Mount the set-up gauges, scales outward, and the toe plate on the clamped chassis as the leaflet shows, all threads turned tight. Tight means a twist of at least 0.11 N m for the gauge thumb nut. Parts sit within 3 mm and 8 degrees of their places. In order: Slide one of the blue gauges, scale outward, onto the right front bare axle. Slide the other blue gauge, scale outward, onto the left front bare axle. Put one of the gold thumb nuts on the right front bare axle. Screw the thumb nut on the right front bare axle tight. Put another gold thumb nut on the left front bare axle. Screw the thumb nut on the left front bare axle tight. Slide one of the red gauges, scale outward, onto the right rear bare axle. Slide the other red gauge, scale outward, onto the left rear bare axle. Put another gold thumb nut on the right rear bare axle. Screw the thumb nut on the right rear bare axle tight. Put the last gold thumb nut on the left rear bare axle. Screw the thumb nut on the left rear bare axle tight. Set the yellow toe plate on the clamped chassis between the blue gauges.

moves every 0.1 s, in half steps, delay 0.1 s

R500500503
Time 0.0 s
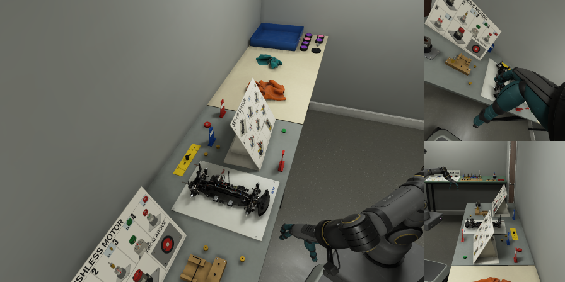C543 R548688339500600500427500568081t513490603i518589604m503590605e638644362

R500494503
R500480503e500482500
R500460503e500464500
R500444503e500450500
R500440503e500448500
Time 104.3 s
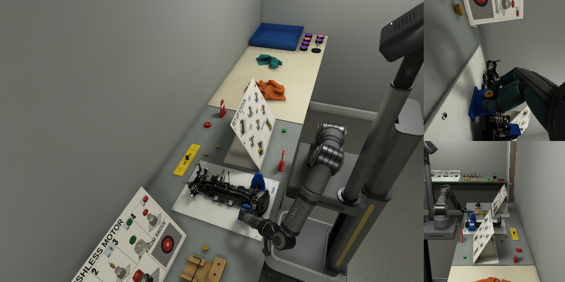C543 R519754404495576565414464536014t513521604i513558605m506536562e583670404

R480496509450500384500t500498501
R481500511447500379500i499503500
R484504512446500377500t500502500i500497500
R487508510449500383500t500506500i500494500
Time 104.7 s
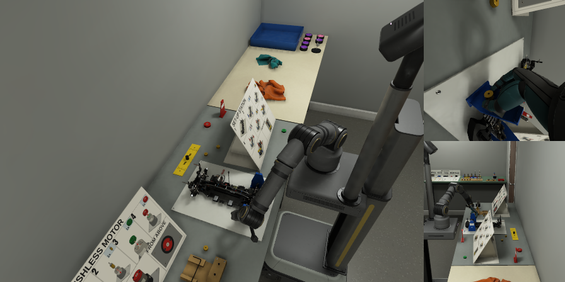C543 R518754404558571539419547535015t513520605i513559605m506536562e562664424

R491510509453500392500t500506500i500495500
R496510506462500416500t500505500i500495500
R500510504474502441500t500503499i500495499
R502502504491502480500t501510497i502488497m500501499
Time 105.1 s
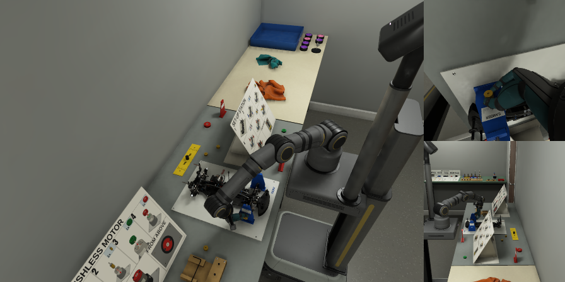C543 R518754405588540526454587519008t513525605i513554606m506536562e551682430

R505498502507500514500t501518494i503481493m500500497
R507490501523500553500t502522492i504479491
R510486498534500581500m500500497
R512486497542500604500m500500497
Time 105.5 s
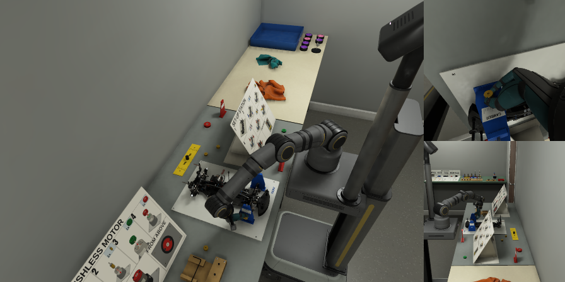C543 R518754405582549528444580524005t512527604i513551605m506536559e551681430

R514486493548500616500t503519493i504480492e607402432
R516490492552500624500t502518494i503482493m500500497e615446415
R518496491551498626500t502516495i503483494e611496403
R516500492547498619500t502515495i503485494m500500498
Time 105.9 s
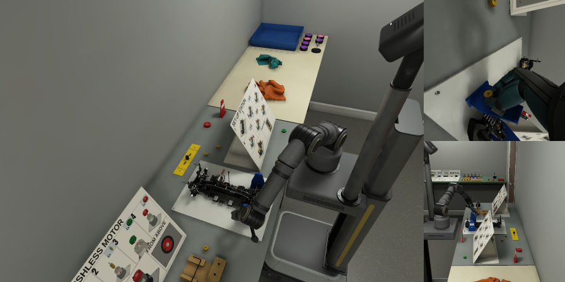C543 R519754404528581552408506540005t512527604i513552605m506537555e572662415

R515504495543496610500t502513496i502486495m500500498
R512506497536498591500t503511497i502488496m500501498
R508506498527498567500t502508498i501491498
R503502501509498524500t501503499i501497499m500500501
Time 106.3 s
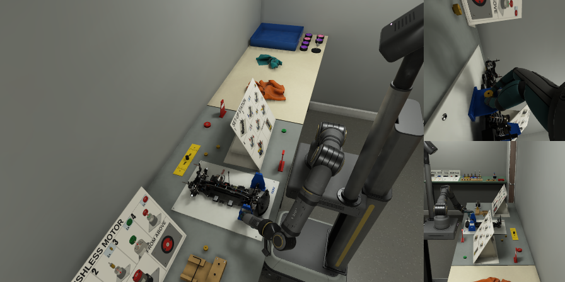C543 R520754404483569570422447533006t512527604i513553606m506537553e585674401

R496498502491498482500t500499500i501500500
R489494505474500441500i501500500
R486492507464500415500t500498500i500501500
R482494509458500396500t500498500i500501500
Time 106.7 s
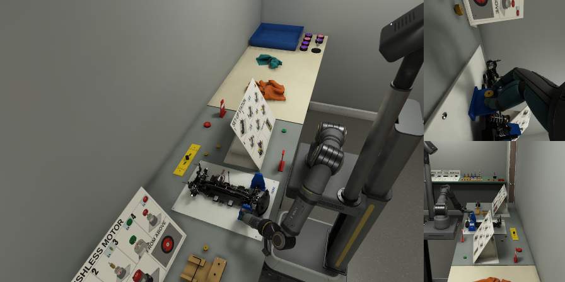C543 R519754404502578562412472538009t512525604i513555606m506537554e580666407

R482496509452500384500t500494500i500505499m500500501
R480500509447500379500m500499504
R483504510446500377500t501503500i500495500m499500508
R487508510447500383500i500495499m499500506
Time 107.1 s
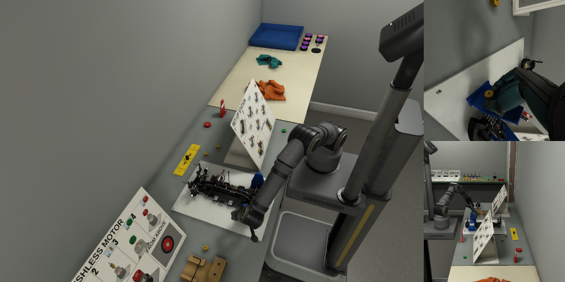C543 R518754404559571539419548535013t512521604i513557605m506536559e562665424

R491510509454500393500t502512497i501489497m500501502
R494510507462500416500t500503500i499500500m500500501
R498508505474500441500t500504499i500495499
R502502504491500480500t501512496i502486496m500500498
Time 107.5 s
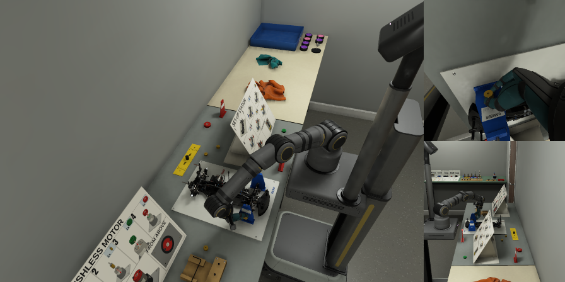C543 R517754405589538525458589517007t513526604i513554605m505536562e549687431

R505498502508500516500t502521492i504478491m500500497
R507490501523500553500i504480492
R510488498534500581500m500500497
R513486494542500604500i500480491
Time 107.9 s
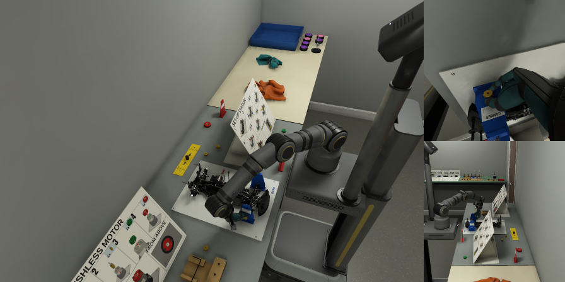C543 R517754405582549528444580524004t513528604i520552605m505536559e551681430

R516490492548500616500i494481491m500500497
R516494492550500625500i492488494e615446415
R516498497550500625500t506516494i493485493m500500498
R517500503549498618500
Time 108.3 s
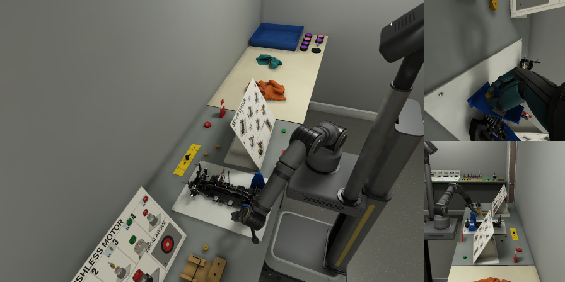C543 R519754402527582551408506539001t507530603i516550605m505536555e573662415

R517502508545500609500t507516494i501483492m500500498
R516502510538500590500t506514495i502487494m500501498
R512504512528500569500t506512496i501489495
R505500511511502524500t505507498i499494497m500500502
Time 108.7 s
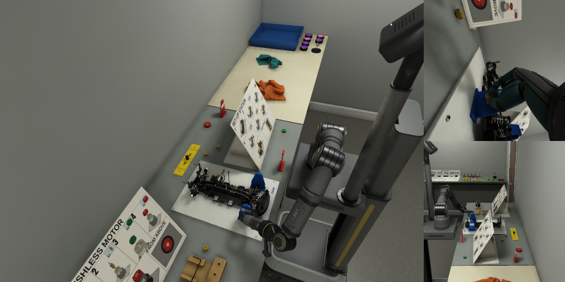C543 R519754402485572568419451533002t509529603i516549604m505537553e584671403

R500496513493502481500t504498500i499503500m500499506
R492492515476504440500t503491501i498509501m500499508
R488492517467502416500t502491501i498511501
R484492518458502396500t501493501i498512502m500500504
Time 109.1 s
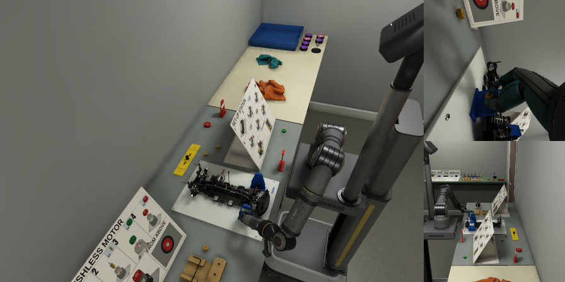C543 R519754402495576564414464536008t512523604i515551604m505536560e583670403

R483496519452502384500i497513502
R482500513446502377500t500499500i497505501
R482504509445500375500t500506500i499498500
R485508510447500383500i500490500
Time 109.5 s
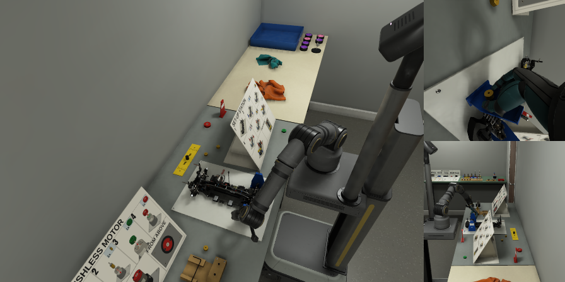C543 R519754404552575542415538537018t513519604i512563606m505536562e567662420

R489510510452500394500i501493500
R494510507462500416500t500504500i501493500
R498508505474500441500t500500499i500497499
R502502504491502480500t501506498i501491497m500501499
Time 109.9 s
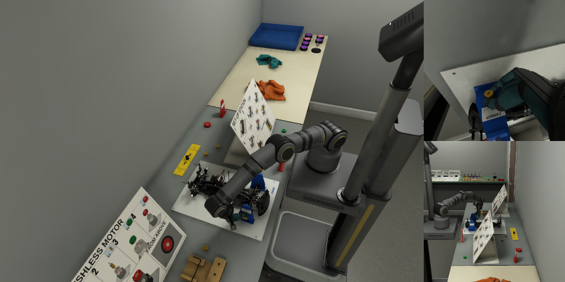C543 R518755405588540526455587519008t513525605i513554606m505536563e551682430

R504496503506502517500t501515495i502484494m500500497
R504488500523500553500t502522492i504479491
R507486497534500581500m500500497
R511486495542500604500i504480492m500500497
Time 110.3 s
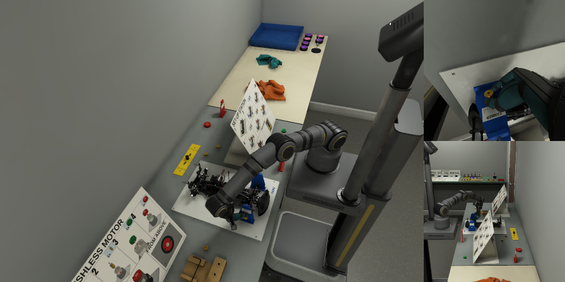C543 R518754405582549528444579524005t513527604i513552605m505536560e551680430

R512486492547500617500
R515490490549498623500m500500497e615448415
R515494490550498625500e609498404
R515500490547498619500
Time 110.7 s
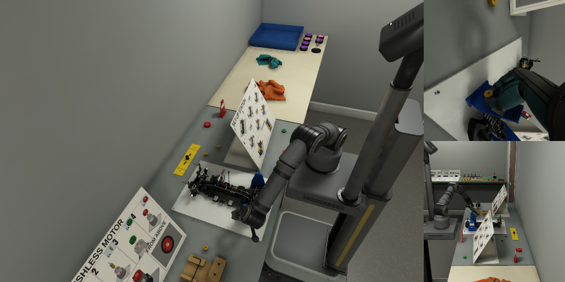C543 R519754404535580548409516539005t512527603i515552605m505537556e569662419

R514504493545498609500i502479491m500500498
R511506495536498591500
R507506497529498570500
R504506498518498542500t505519493m500501498
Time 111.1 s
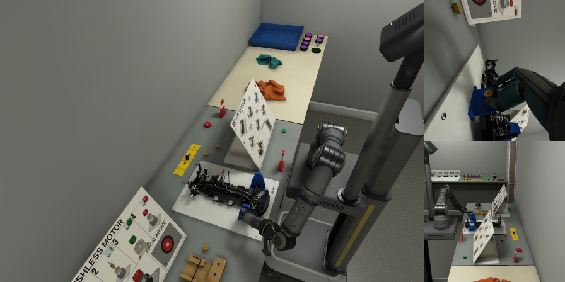C543 R520754404482569570422446533004t511528603i518552605m506537554e586675401

hold
R498502501503498505500
hold
Rt506519493i498478490
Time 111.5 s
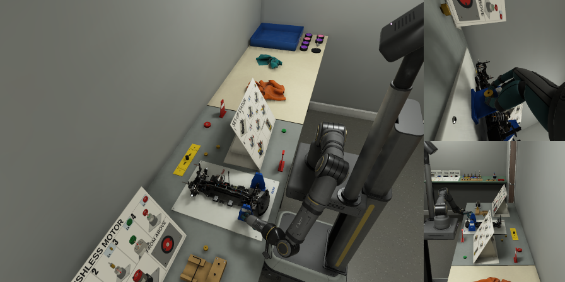C543 R520754404476565572427439531005t512528603i519552606m506538553e587678399

R498500501498498496500t505514495i498482492
R496498500491500482500t502505499i499494498
R492496502484500461500t499500500i501500500
R487494502474500435500t499499500i501501500
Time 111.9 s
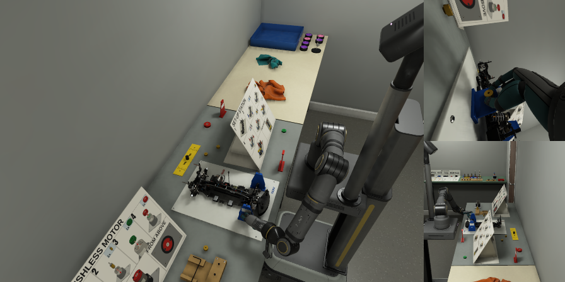C543 R520754404480568571424444532006t513527604i517553606m506538553e587676400

R485492505465500412500t500499500i501501500
R481492507457500394500t500498500i501502500
R480496509450500384500t500496500i501504500m500500501
R481500511446500377500t500496500i501503500
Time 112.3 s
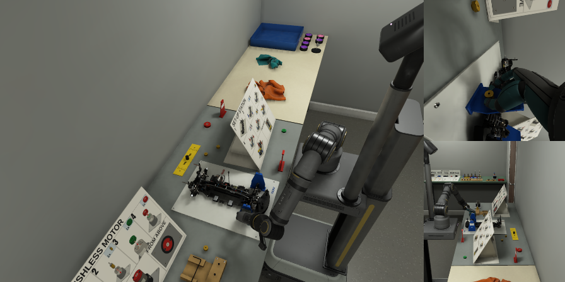C543 R519754404522581554408499539010t512524604i519556606m506538553e577664411

R484504512445500375500t501502501i497500500m500499510
R487508510449500383500t501504501i494498500
R490512507452502394500t501505500i495497499
R495512504462502416500i497495500
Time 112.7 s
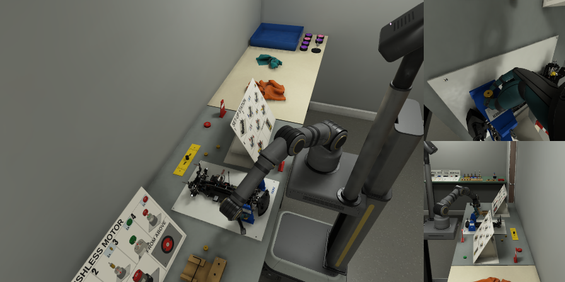C543 R518754405580553530440576525009t512525605i514556606m506536562e553675429

R498508505474502441500t500503499i499497499
R503502505492500479500t501511497i501491497m500500498
R504498505507500514500t502519494i503484494m500500497
R507490501522500551500t502523491i503481492
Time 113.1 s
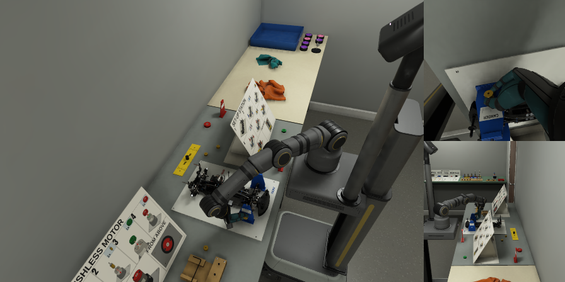C543 R518755405590536525459590517006t513526604i513553605m506537561e549689431

R508488498533500579500i503481492m500500497
R511486495544500603500t502519493i503484494
R513488494548500616500t502521492i503482493m500500497
R514492493550500625500t503522491i502480492e615446415
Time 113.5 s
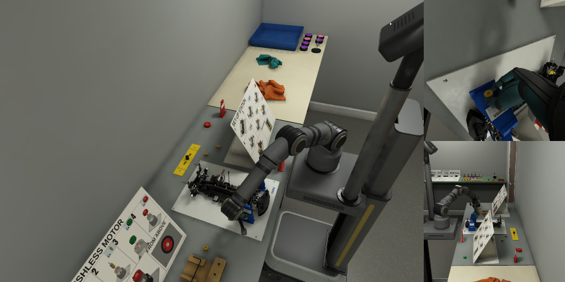C543 R518754404557572540418545535005t512527604i514552605m506537558e563664422

R516496492550498625500m500500497
R516502492547498619500
R515506495544498607500
R510508498536498591500i503482492m500500498
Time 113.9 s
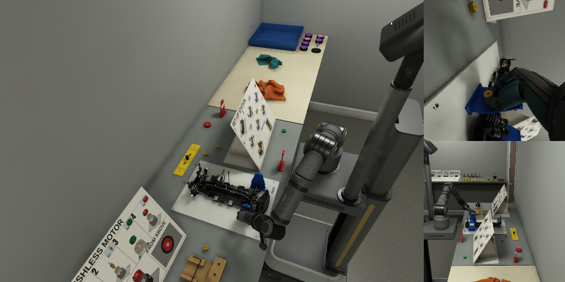C543 R519754404506580560410478538004t511528604i513552605m506537555e578663410

R506508499527498567500t503516495i502486495
R501504502511498524500t501505499i501495499m500501500
R494500505493500481500t500499500i500501500m500500501
R487496506476500440500t500499500
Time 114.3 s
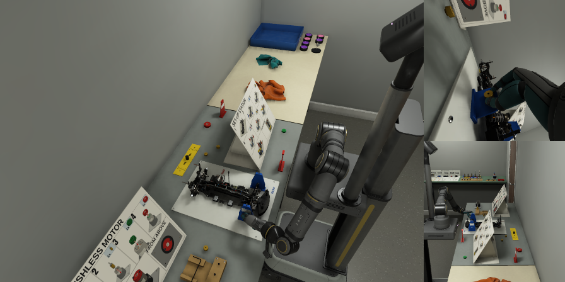C543 R520754403481569570423445532006t511527604i513553605m506537554e587675400

R484494508466502414500t500499500i500501500
R484494508457500394500t500499500i500502500
R483496510452500384500t501494499i500505500m500500502
R483500510448500376500t501493499i500505500m500501503
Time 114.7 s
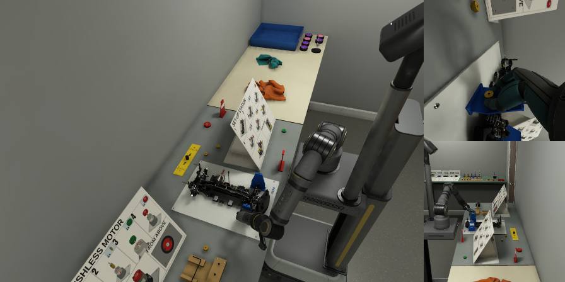C543 R519754404529581551408508539011t511523604i513556605m506537555e573661415

R483504510445500375500t502503500i500498500m499500507
R486508509448500381500t501504500
R489510510451500392500
R494510507462502414500t500504500i500496500m500500502
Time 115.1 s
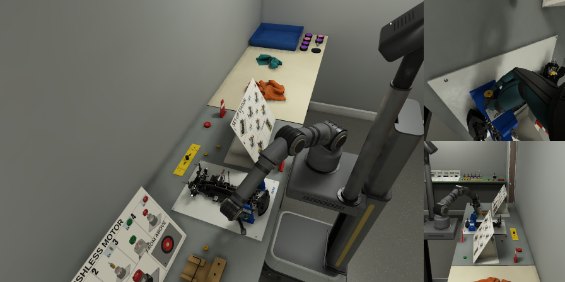C543 R518754405575558532434570528010t512524604i513555605m505537561e558669426

R498508505474502439500t500502500i500498500m500500501
R502502504490502478500t501509498i501491497m500500499
R504498503505500515500t502517494i503483493m500500497
R505490502521500554500t502521492i503480492
